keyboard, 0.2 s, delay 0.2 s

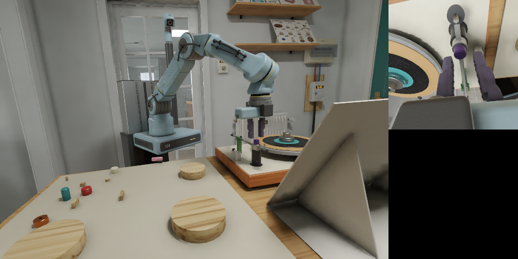R 203 132 561, 0 100 0, -97 0 -26, 26. Base. Camera 287, -1 19 98, 100 5 0

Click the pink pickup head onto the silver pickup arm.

> a33 f7 w16 i3 q6 j3 x3
